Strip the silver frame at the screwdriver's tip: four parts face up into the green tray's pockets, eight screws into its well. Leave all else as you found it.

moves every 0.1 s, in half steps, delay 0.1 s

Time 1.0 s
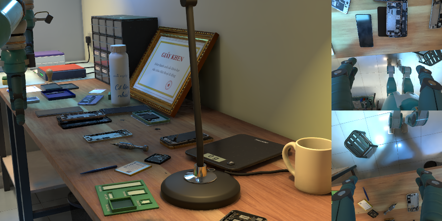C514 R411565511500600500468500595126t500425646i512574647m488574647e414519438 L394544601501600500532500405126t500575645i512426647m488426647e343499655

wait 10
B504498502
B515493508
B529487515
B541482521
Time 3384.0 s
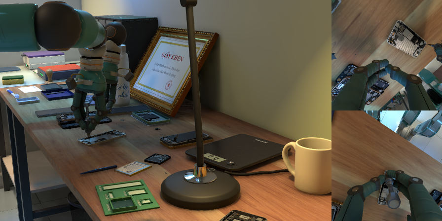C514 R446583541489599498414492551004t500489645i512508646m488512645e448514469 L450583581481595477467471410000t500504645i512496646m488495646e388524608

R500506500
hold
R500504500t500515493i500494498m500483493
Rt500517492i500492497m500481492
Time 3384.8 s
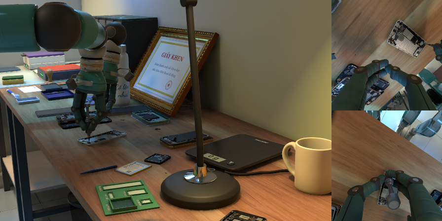C514 R446583541490599498414492551003t500490644i512508646m488512645e448514469 L450583581481595477467471410000t500504645i512496646m488495646e388524608

hold
hold
hold
hold
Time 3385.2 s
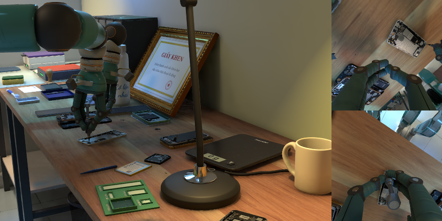C514 R446583541490599498414492551003t500490644i512508646m488512645e448514469 L450583581481595477467471410000t500504645i512496646m488495646e388524608

hold
hold
hold
hold
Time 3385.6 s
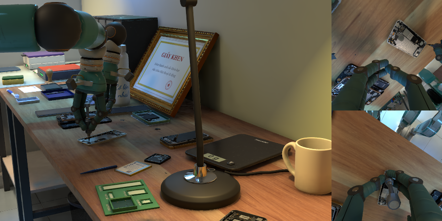C514 R446583541490599498414492551003t500490644i512508646m488512645e448514469 L450583581481595477467471410000t500504645i512496646m488495646e388524608

hold
R500500500
R500496500
Rt500517492i500492497m500481491
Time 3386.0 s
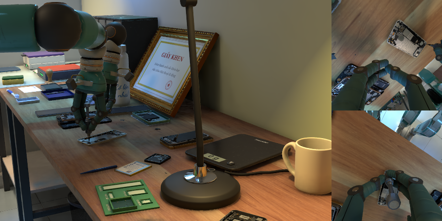C514 R446583541489599498414492551003t500490644i512508646m488512645e448514469 L450583581481595477467471410000t500504645i512496646m488495646e388524608

Rt500513494i500496498m500484493
R500500500
R500502500i500495498
R500504500
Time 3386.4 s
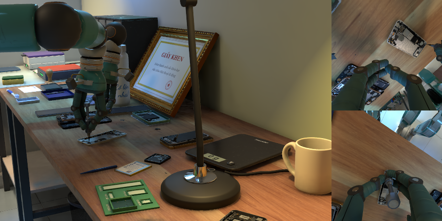C514 R446583541489599498414492551004t500489645i512508646m488512645e448514469 L450583581481595477467471410000t500504645i512496646m488495646e388524608

R500506500
hold
R500506500t500515493i500494498m500483492
Rt500517492i500492497m500481491
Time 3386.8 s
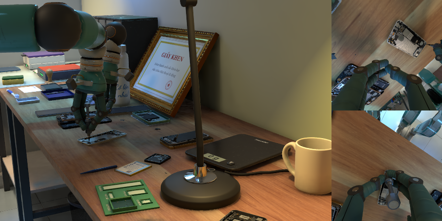C514 R446583541490599498414492551004t500489645i512508646m488512645e448514469 L450583581481595477467471410000t500504645i512496646m488495646e388524608

Rt500519490i500491496m500480490
Rt500520490i500490496m500479490
hold
hold
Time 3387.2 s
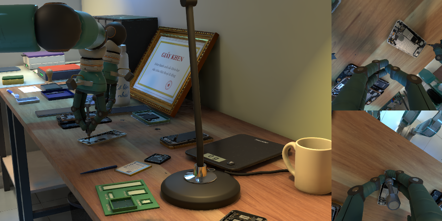C514 R446583542490599498414492551003t500490645i512508646m488512645e448514469 L450583581481595477467471410000t500504645i512496646m488495646e388524608

hold
hold
hold
hold
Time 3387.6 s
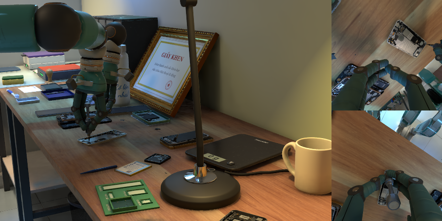C514 R446583542490599498414492551003t500490645i512508646m488512645e448514469 L450583581481595477467471410000t500504645i512496646m488495646e388524608

R500506500500472500500
R500504502500442500500
R500504502500422500500
R501504504498410500500e500498522
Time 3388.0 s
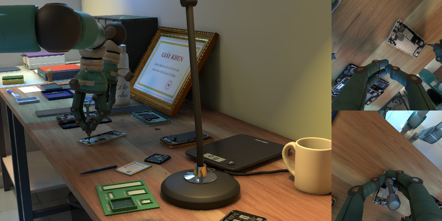C514 R446583542491599496404492526003t500490645i512508646m488512645e448515471 L450583581481595477467471410000t500504645i512496646m488495646e388524608

R499504504498404500500
R499504504500402500500
R499504504500402500500e500498512
R496504503500402500500
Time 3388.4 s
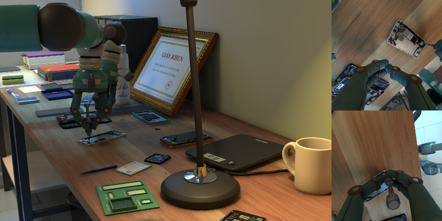C514 R446583543495599491409492458003t500490645i512508646m488512645e447514475 L450583581481595477467471410000t500504645i512496646m488495646e388524608

R496504503500402500500
R496504503500408500500e499496506
R498504500500442500500
R500504500500478500500
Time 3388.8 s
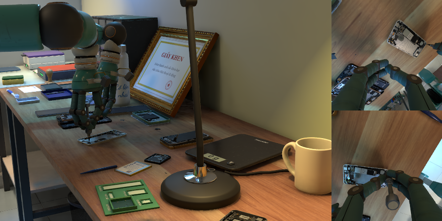C514 R446583543502599490454492411003t500490645i512508646m488512645e447513475 L450582581481595477467471410000t500504645i512496646m488495646e388524608

hold
hold
hold
R500502500
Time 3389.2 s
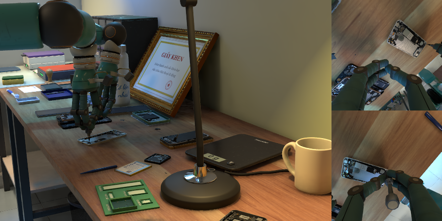C514 R446583543502599490458492410003t500490645i512508646m488512645e447513475 L450583581481595477467471410000t500504645i512496646m488495646e388524608

R500500500
R500498500
R500496500
R500492500t500515493i500495498m500483492
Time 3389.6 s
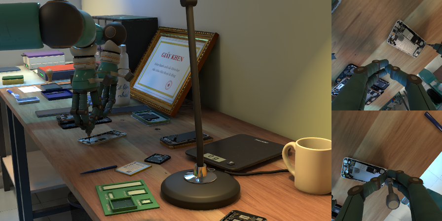C514 R446583543502599490458492410003t500490645i512508646m488512645e447513475 L450583581480595477467471410000t500504645i512496646m488495646e388524608

R500488500t500513494m500484493
R500488498500506500500i500496498
R502492498500540500500t500514493
R504498497500576500500
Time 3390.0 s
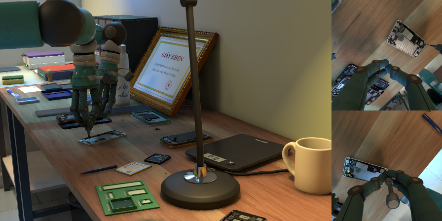C514 R446581543502599490456492410004t500489645i512508646m488512645e447512475 L450583581481595477467471410000t500504645i512496646m488495646e388524608

R504500497500594500500e500500500
R502500498500598500500t500515493i500494498m500483492
R502500498500600500500t500517491i500492497m500481491
R501502496500598500500t500519490i500491496m500480490
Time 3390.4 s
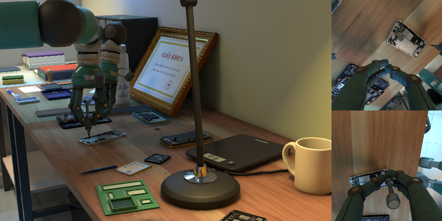C514 R446581543495599491408492462004t500490645i512508646m488512646e447513474 L450583581481595477467471410000t500504645i512496646m488495646e388524608

R501500494500598500500t500520489i500490495m500479489e501496484
R499500494500598500500i500490496
R499498496500598500500
R497498496500598500500
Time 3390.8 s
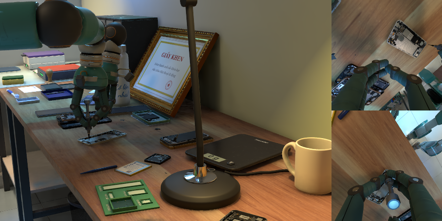C514 R446581542490599496406492532003t500490645i512508646m488512645e448513470 L450583581481595477467471410000t500504645i512496646m488495646e388524609

R497500496500598500500e499494480
R497500496500598500500
R498500498500600500500
R496502499500598500500e499492484
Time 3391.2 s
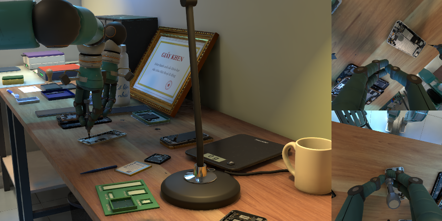C514 R445581541490599503451492587003t500490645i512508646m488512645e447512465 L450583581481595477467471410000t500504645i512496646m488495646e388524608

R496500499500598500500
R496498499500592500500
R496500501500560500500
R500500500
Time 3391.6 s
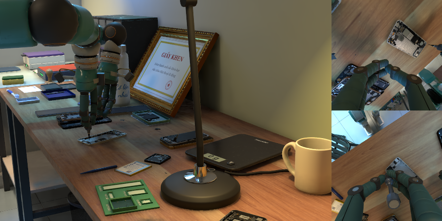C514 R444581541494600508510493599003t500490645i512508646m488512645e447511463 L450583581481595477467471410000t500504645i512496646m488495646e388524608

Rt500518491i500492497m500481491
Rt500513494i500496498m500484493
R500500500500508500500
R498500502500544500500
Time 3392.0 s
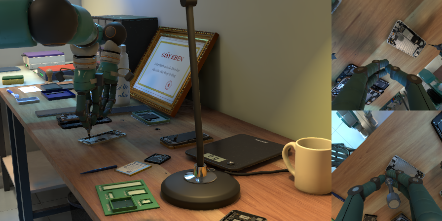C514 R445581541495600508521493598004t500489645i512508646m488512645e447511462 L450583581481595477467471410000t500504645i512496646m488495646e388524608

R496500503500584500500i500495498
R496500503500604500500t500515493i500494498m500483492e500490500
R496500503500608500500t500517491i500492497m500481491
R499498504500610500500t500519490i500491496m500480490
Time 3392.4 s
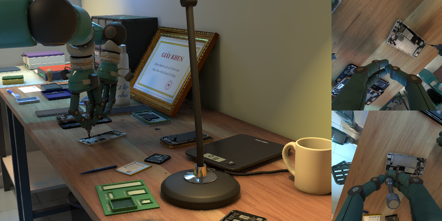C514 R444581542501600510573493568004t500490645i512508646m488512645e447510463 L450583581480595477467471410000t500504645i512496646m488495646e388524609

R497498505500610500500t500520489i500490495m500479489
R499500504500610498500e501496518
R501500506500610498500i500490496m500479490
R501500506502608500500
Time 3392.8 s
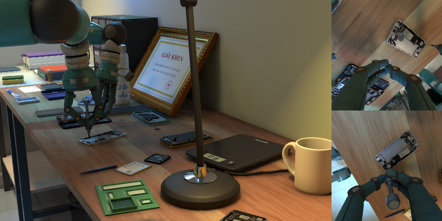C514 R444581542507600506600493505003t500490645i512508646m488512645e447510465 L450583581481595477467471410000t500504645i512496646m488495646e388524609

R501500504502608500500e500498524
R503500504500610500500
R505500503500602500500
R500506502500564500500
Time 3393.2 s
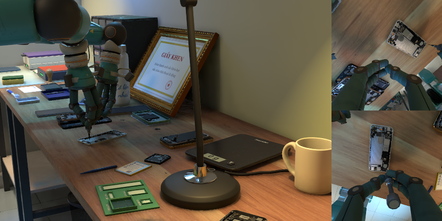C514 R445581543510600498566492425003t500490644i512508646m488512645e447510472 L450583581481595477467471410000t500504645i512496646m488495646e388524609

R500510500500524500500
R500510500t500518491i500492497m500481491
R500508500500500500500t500513494i500496499m500484493
R498506502i500496498
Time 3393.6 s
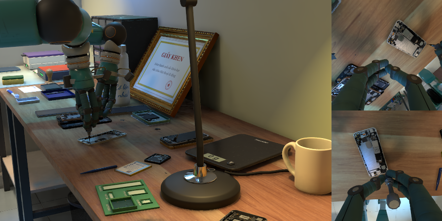C514 R445583543509600496550492414003t500490645i512508646m488512645e448511472 L450583581481595477467471410000t500504645i512496646m488495646e388524609

R500506500i500495498
R500506500
hold
Rt500516492i500493497m500482492
